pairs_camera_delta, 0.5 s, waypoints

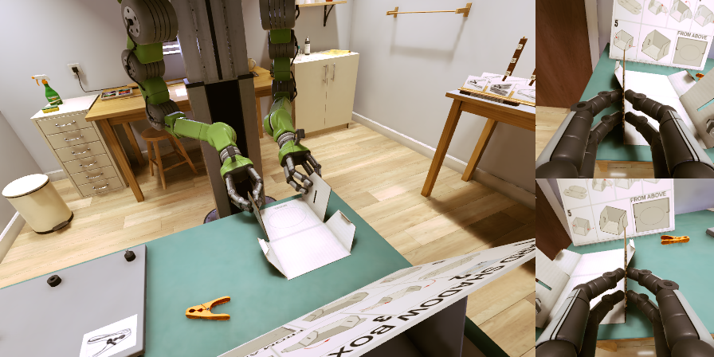R -40 64 637, 40 77 -49, -91 36 -18, 0, tips 18 -6 147, 18 9 148, -18 8 147, -18 -8 147. L 114 19 680, 32 80 -51, -93 16 -33, 0, tips 18 6 147, 18 -9 147, -18 -8 147, -18 7 147. Base. Camera 467, -7 -82 -56

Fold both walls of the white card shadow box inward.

R: position x=+2 y=-10 z=-13 rotation rx=+7.2 ry=-2.2 rz=+2.4 grip=+1 thumb thumb_x=+0 thumb_y=+23 thumb_z=-14 index index_x=+0 index_y=-33 index_z=-21 middle middle_x=+0 middle_y=-30 middle_z=-20 ring ring_x=+0 ring_y=+30 ring_z=-19 | L: position x=+0 y=-9 z=-13 rotation rx=+7.5 ry=-2.1 rz=+2.0 thumb thumb_x=+0 thumb_y=-23 thumb_z=-15 index index_x=+0 index_y=+33 index_z=-21 middle middle_x=+0 middle_y=+30 middle_z=-20 ring ring_x=+0 ring_y=-29 ring_z=-19 | base forward=+0 left=+0 turn_left=+0.0
